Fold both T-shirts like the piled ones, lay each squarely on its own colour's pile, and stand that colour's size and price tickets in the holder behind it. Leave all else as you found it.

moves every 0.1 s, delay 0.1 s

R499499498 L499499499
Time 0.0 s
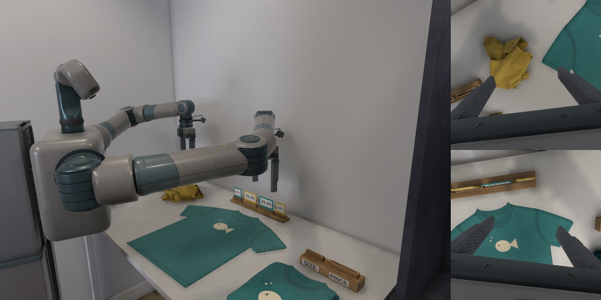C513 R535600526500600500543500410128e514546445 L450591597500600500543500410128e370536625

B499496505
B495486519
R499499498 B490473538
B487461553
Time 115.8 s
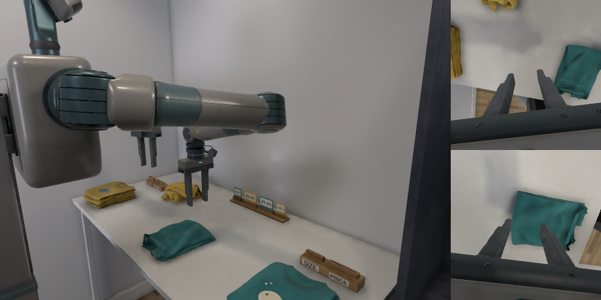C513 R470607504500600500426499433061e525517443 L414582548500600500588500453047e343496590

hold
hold
hold
hold
R499505502499500501497
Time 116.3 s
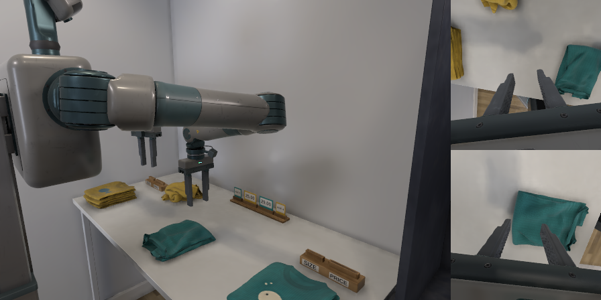C513 R470607504500600500426500433061e525517443 L414581548500600500588500453047e344496590

R499511506497500503494
R499520511496500505500
R499527515495500506496
R498534518493500508500
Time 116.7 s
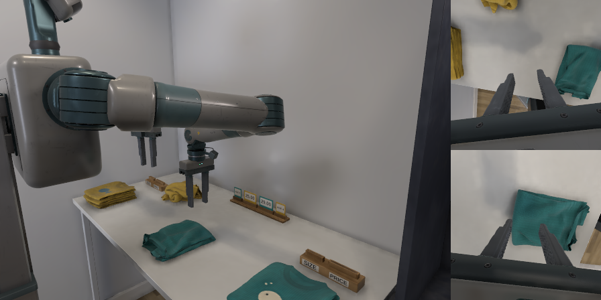C513 R470611506497600497426495433051e523521445 L414581548500600500588500453047e344496590

R498538519493500508500
R498542516494499507500
R498545510
R499545504499500502500
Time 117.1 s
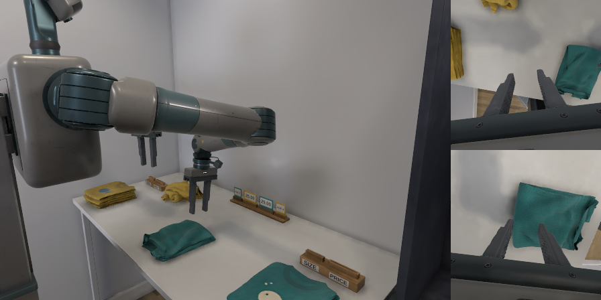C513 R469623512489599489427484434051e517530451 L414581548500600500588500453047e344496590

R499542500500500501500
R499535499
R500528499
R500518499
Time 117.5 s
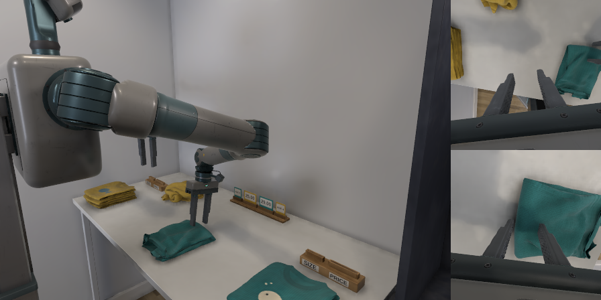C513 R469636513487598488427482434051e514538452 L414581548500600500588500453047e344496590

hold
hold
hold
hold
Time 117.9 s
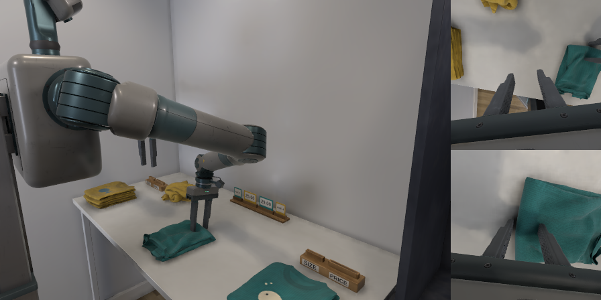C513 R469639513487598488427482434051e514540452 L414581548500600500588500453047e344496590

hold
hold
R500499498
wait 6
R500500499
R500501498
hold
R500501498
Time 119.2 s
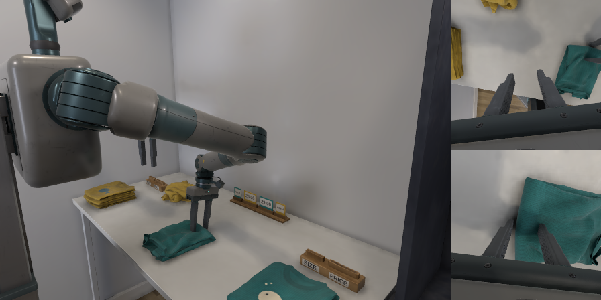C513 R469640513487598488427482434051e514540451 L414581548500600500588500453047e344496590

R500501499
R500501499
R499502499500500500492
R498501498
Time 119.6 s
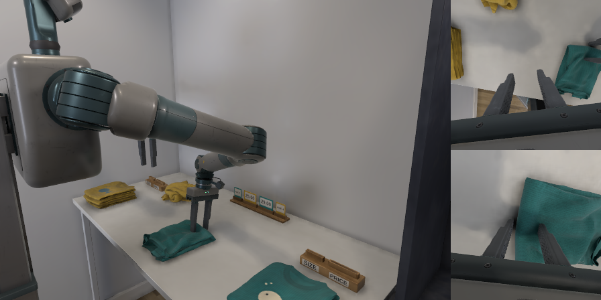C513 R469640513487598488427482434051e514540451 L414581548500600500588500453047e344496590

R497501497500500500491
R496500496
R496500495501500500490
R496500495501500500490
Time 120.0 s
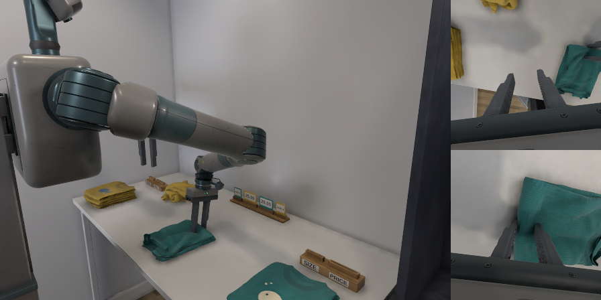C513 R468641512487598488427482434026e513541451 L414581548500600500588500453047e344496590

R496500495500500500495
R495500494500500500500
R495500494500500500490
R495501494500500500490
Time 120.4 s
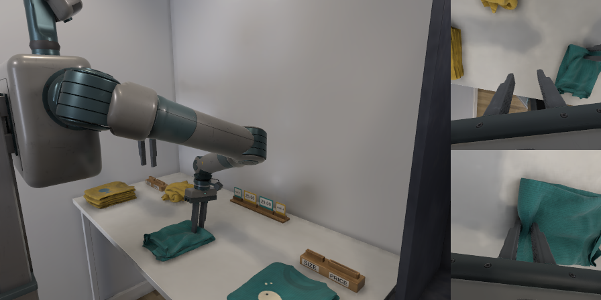C513 R467641511487598488427482434013e514541451 L414581548500600500588500453047e344496590

R495501495500500500496
R496501495500500500495
hold
hold
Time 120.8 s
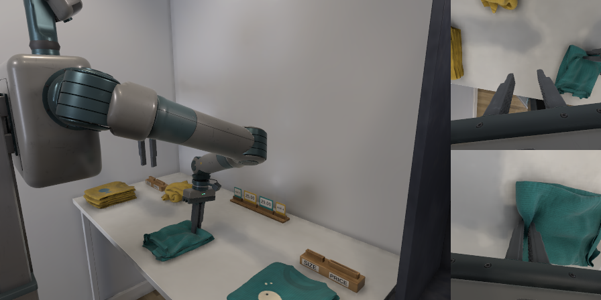C513 R465641510487598488427483434009e514541450 L414581548500600500588500453047e344496590

R499501498500500500495
R499501498500500500495
hold
hold
hold
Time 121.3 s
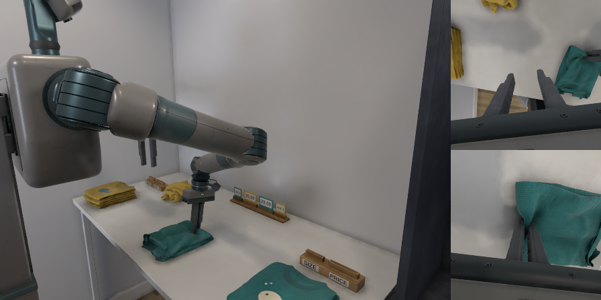C513 R465641510487598488427483434007e514541450 L414581548500600500588500453047e344496590

hold
R499502498
hold
R500501498
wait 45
R499495498
R498490497
R497485497
R497481497501500499500
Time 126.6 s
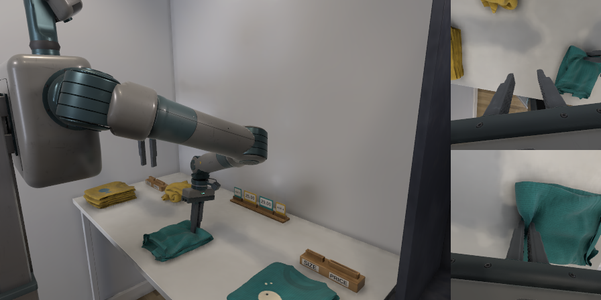C513 R465639509487598488427483434007e515540450 L414581548500600500588500453047e344496590

R497478496
R496475496
R496473495501501500500
R495471495501501499500
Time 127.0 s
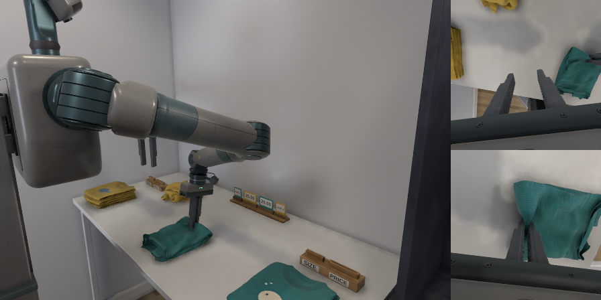C513 R464632509488599489427484434007e517536449 L414581548500600500588500453047e344496590

R494470494
R493469493501500498500
R493468493501500498500
R492467492502500498500
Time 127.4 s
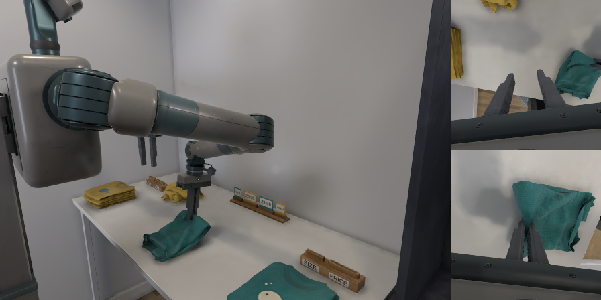C513 R462622507490599491426486434007e519530449 L414581548500600500588500453047e344496590

R492465492502500498500
R492464492502500498500
R492464492502500498500
R493463492502500498500
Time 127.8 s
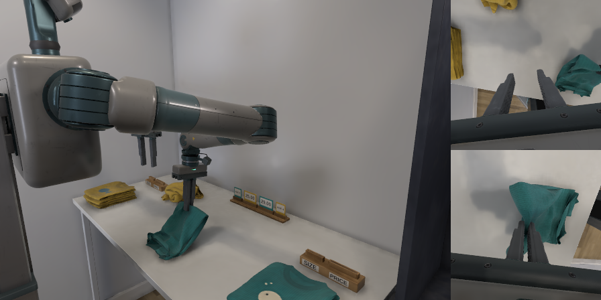C513 R460611505492599493426490434007e521524448 L414581548500600500588500453047e344496590

R494463492502500497500
R496462493502500497500e504472501
R497462493502500497500
R498462493502500497500
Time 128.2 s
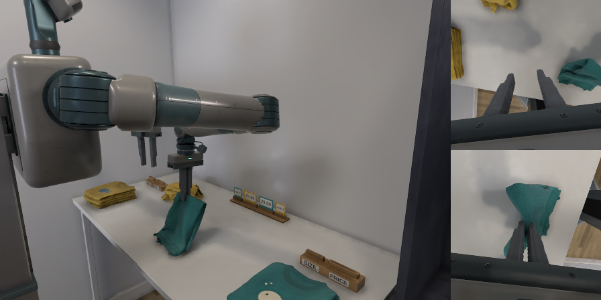C513 R458600503495600496426494434007e522516449 L414581548500600500588500453047e344496590

R499463493502500497500
R499464494502500497500
R499465494502500497500
R500466494502500497500
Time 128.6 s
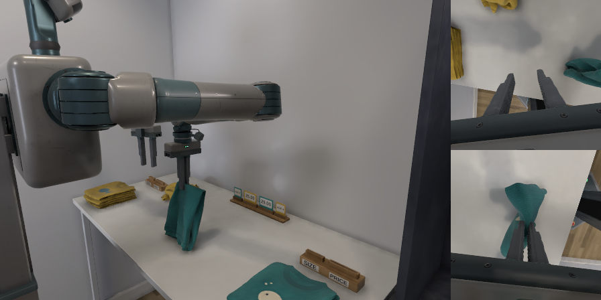C513 R458587501499600499425498434007e523508448 L414581548500600500588500453047e344496590

R504469492
R509472491
R512475489
R513476490
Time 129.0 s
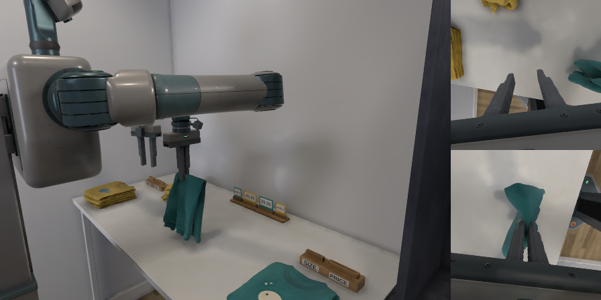C513 R460580499500600500425500434007e525501445 L414581548500600500588500453047e344496590

R512479490
R510480491
R510482491
R508484492
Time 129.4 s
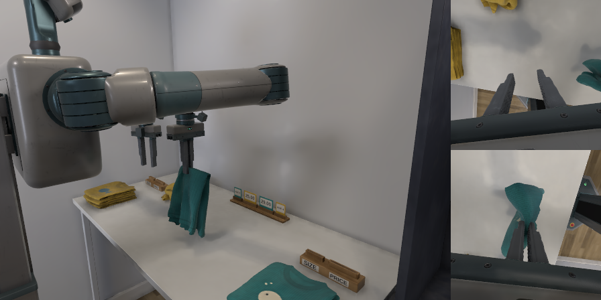C513 R464573497500600500425500433007e527497441 L414581548500600500588500453047e343496590

R506489494
hold
hold
hold
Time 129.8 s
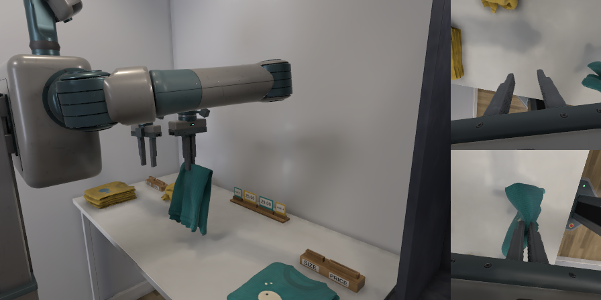C513 R465571496500600500425500433007e527496439 L414581548500600500588500453047e343496590

hold
hold
hold
hold
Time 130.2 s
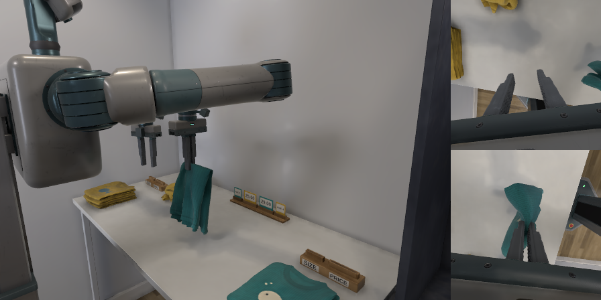C513 R465571496500600500425500433007e527496439 L414581548500600500588500453047e343496590

hold
hold
hold
hold
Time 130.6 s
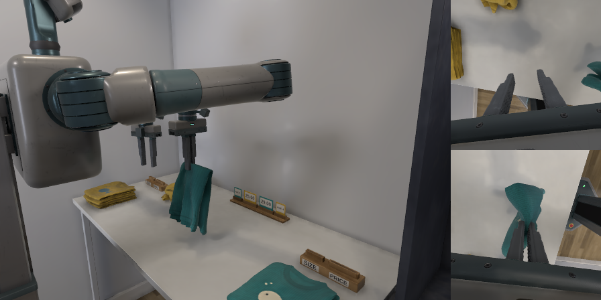C513 R465571496500600500425500433007e527496439 L414581548500600500588500453047e343496590

hold
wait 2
R502498497
R504498496
R508498493
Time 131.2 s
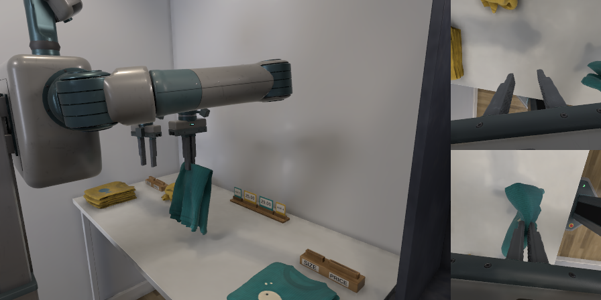C513 R466571496500600500425500433007e528496438 L414581548500600500588500453047e343496590

R510498491e505497487
R514497489
R517496487
R520496485
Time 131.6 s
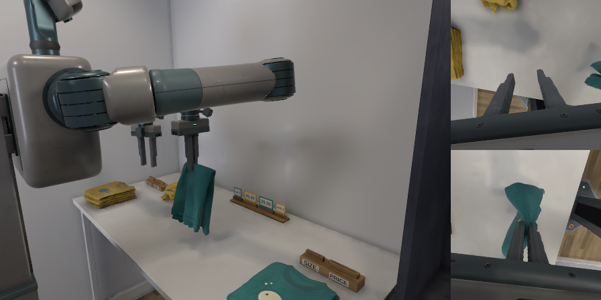C513 R470570493500600500425500433007e530495434 L414581548500600500588500453047e344496590

R523496483
R525495481
R528495479
R531494477
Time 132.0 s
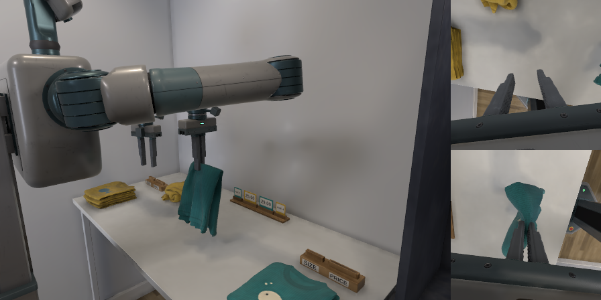C513 R476569489500600500425500433007e533494424 L414581548500600500588500453047e343496590

R533494476
R535494475
R537494473e506498455
R539493472e505497452
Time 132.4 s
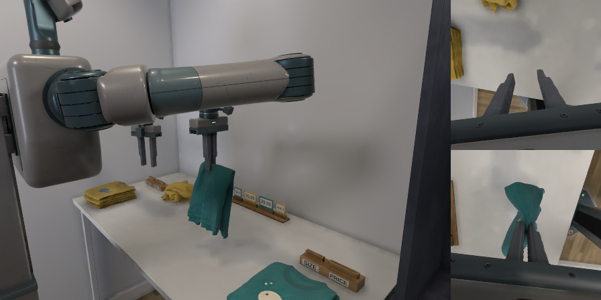C513 R487568483500600500425500433007e536494411 L414581548500600500588500453047e343496590

R541493471e503497452
R542493470
R543493470500500500500
R544495469
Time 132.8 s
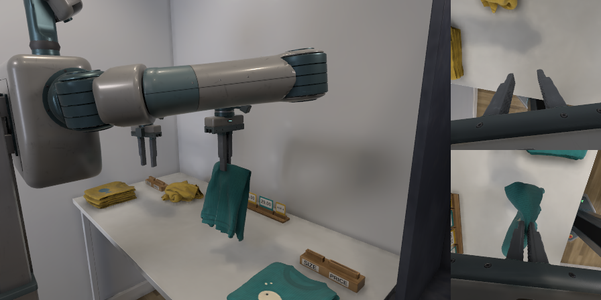C513 R501566474500600500425500433007e537494395 L414581547500600500588500453047e343496590

R545496469
R545498469 L499499499
R545499469
R545500469e494503462
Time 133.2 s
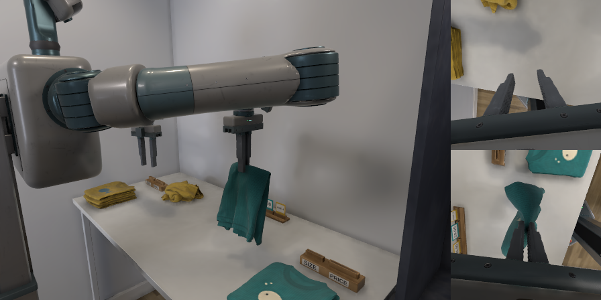C513 R515565465499600500425500433007e536496381 L415581547500600500588500453047e343496590

R544500469e493501466
R544499470
R543499471
R542499472
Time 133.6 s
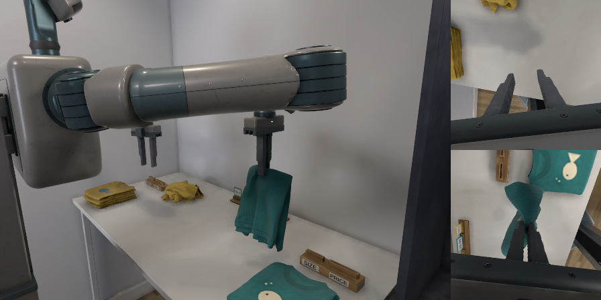C513 R530565456499600500425500433007e534496370 L414581547500600500588500453047e343496590

R540499472
R538499473
R536499474
R533501475
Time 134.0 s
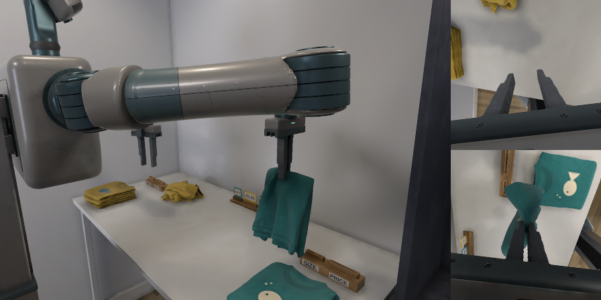C513 R543565449499600500425500433007e533498363 L415581547500600500588500453047e343496590

R529502475
R526503476
R523503478e496502489
R520503480e496499490
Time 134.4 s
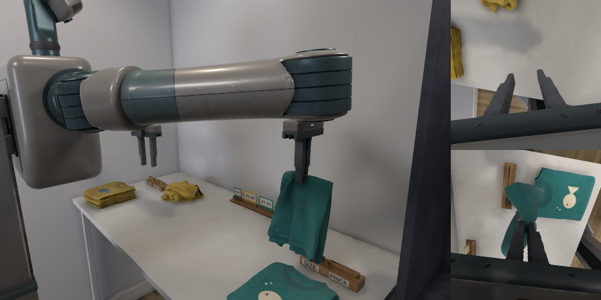C513 R553566441500600500425500433007e531499358 L415581547500600500588500453047e343496590

R518503482
R515502485
R513501488
R510500490
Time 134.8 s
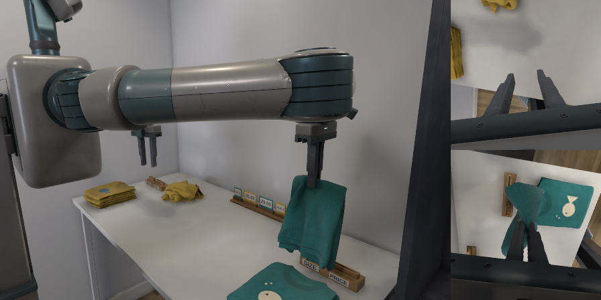C513 R559567436500600500425500433007e530499356 L415581547500600500588500453047e343496590

R507500492
hold
hold
hold
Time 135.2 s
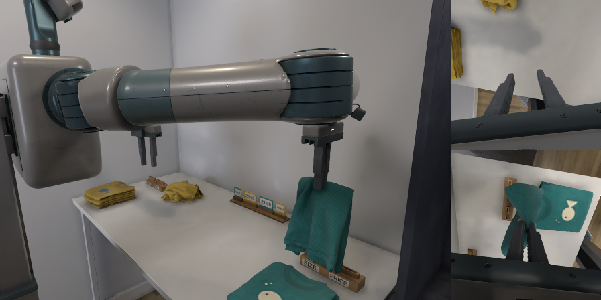C513 R562568434500600500425500433007e530499355 L415581547500600500588500453047e343496590

hold
hold
hold
R498499500
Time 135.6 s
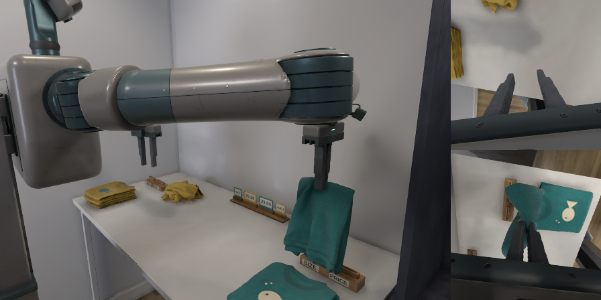C513 R562568434500600500425500433007e530499355 L415581547500600500588500453047e343496590

hold
R498499501
hold
hold
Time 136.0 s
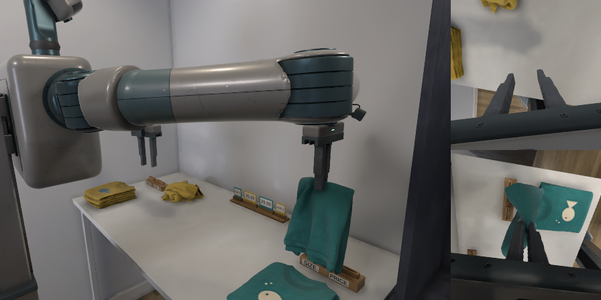C513 R562568434500600500425500433007e530499355 L415581547500600500588500453047e343496590

R498498500501500500500
hold
hold
hold
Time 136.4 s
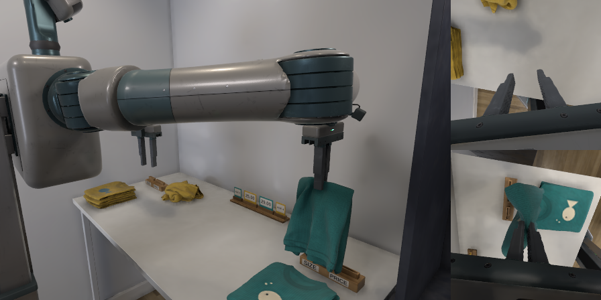C513 R562568434500600501425500433007e530499354 L415581547500600500588500453047e343496590

R497503498
R495507497
R493510495
R492512495
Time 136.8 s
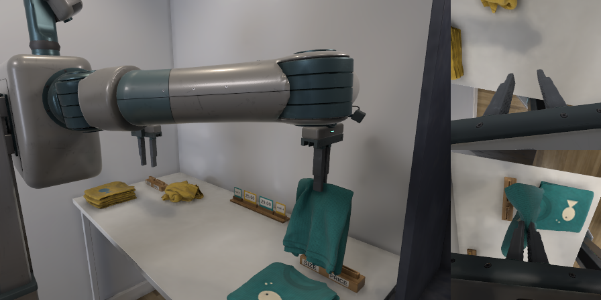C513 R561570433500600501425500433007e529500353 L415581547500600500588500453047e343496590

R491513494500499500500
R490514494
R490514493
R489515492
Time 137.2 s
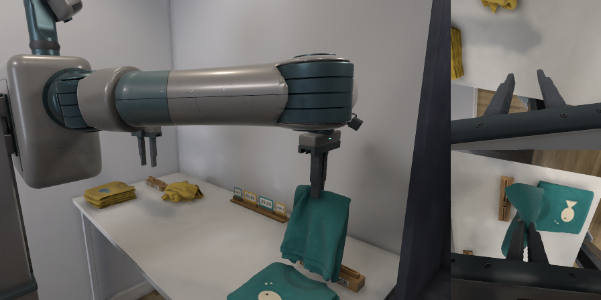C513 R558574432500600501426500433007e528501351 L415581547500600500588500453047e343496590

R489514491501500499500
R487514490501500498500
R486514490502500498500
R486514489502500498500
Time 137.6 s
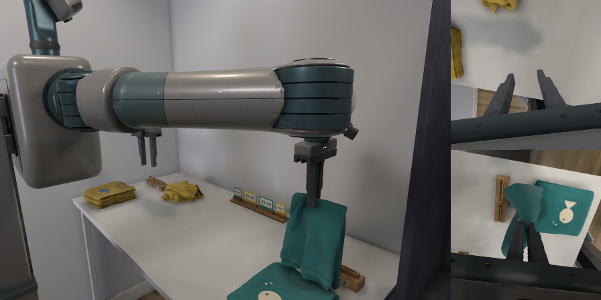C513 R555579428501600502426502433007e526503347 L415581547500600500588500453047e343496590

R485514489503500497500
R485514488
R484515488503500497500
R484515488503500497500
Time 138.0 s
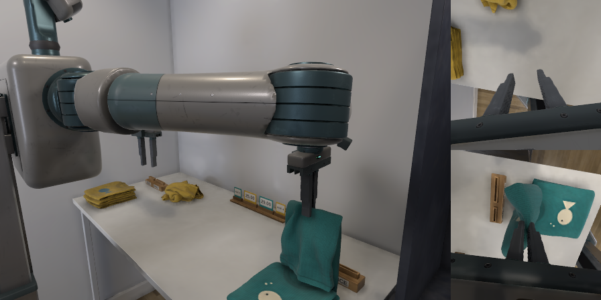C513 R551584425504600504426506433007e523505341 L415581547500600500588500453047e343496590

R484516488503500497500
R484517487503500497500
R484517488503500496500
R484518487503500496500
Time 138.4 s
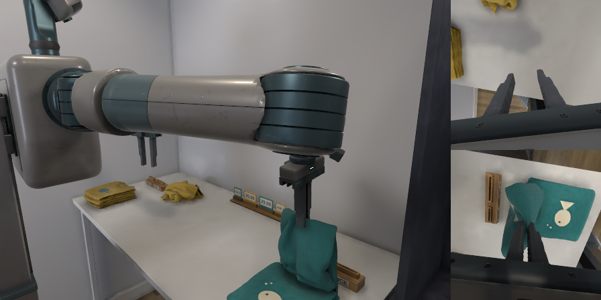C513 R547590421507599508426510433007e520507335 L415581547500600500588500453047e343496590

R483517488503500496500
R483517487504500496500
R483517488504500496500
R484518487504500496500
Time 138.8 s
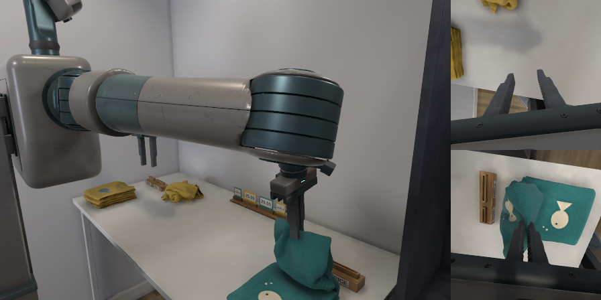C513 R542596417512599511427516434007e515508329 L415581547500600500588500453047e344496590

R483518487504500496500
R483517487504500496500
R483517487504500495500
R483516487504500495500
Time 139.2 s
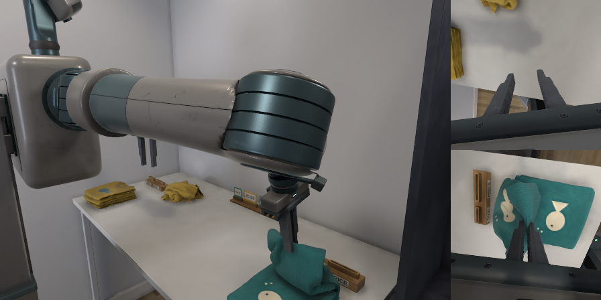C513 R537601413516598515428522435007e510508323 L415581547500600500588500453047e344496590

R483516487504500495500
R484516487504500496500
R484515488504500496500
R484516487503500496500
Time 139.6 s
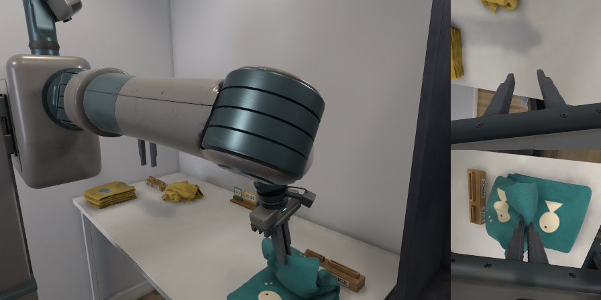C513 R533607408520596520429528436007e506508318 L415581547500600500588500453047e344496590

R484515488503500496500
R484515488503500496500
R485514489504500496500
R485513489504500496500
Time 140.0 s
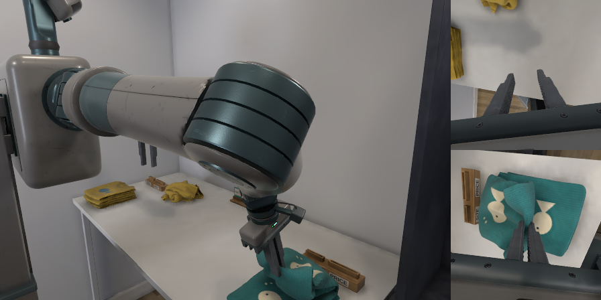C513 R528612405524594523430534437007e503507315 L415581547500600500588500453047e344496590

R485513488503500496500
R485512488503500496500
R485511489503500497500
R486510489503500497500
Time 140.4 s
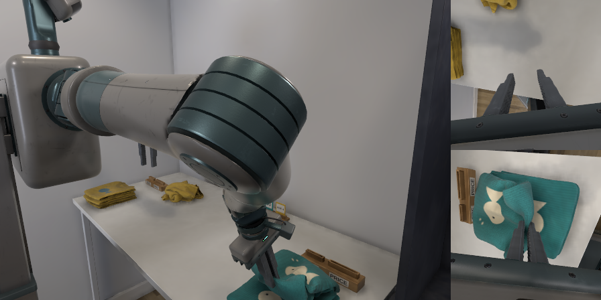C513 R524617400529592527432539438007e500507313 L415581547500600500588500453047e344496590

R487510490502500497500
R487510490502500497500
R488509490502500497500e493504495 Le501500501
R488508490502500497500e489505493
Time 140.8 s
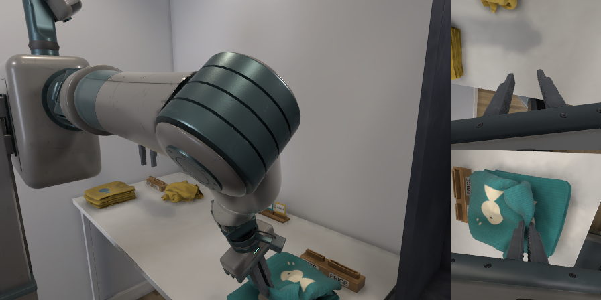C513 R521620397531591529433542439007e498506311 L415581547500600500588500453047e344496590

R490506490e483509489
R491505491501500498500e480513487
R492505495502500499500e479516487
Re486513492
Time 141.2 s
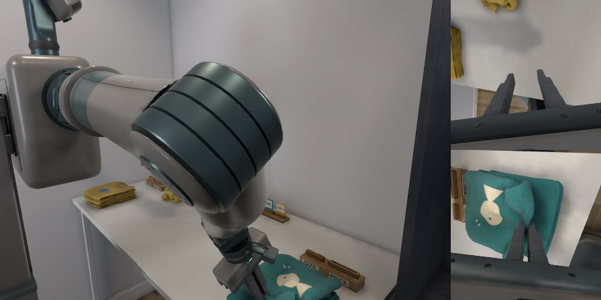C513 R518622395533589530434545440007e492510307 L415581547500600500588500453047e344496590

hold
R497500500
hold
hold
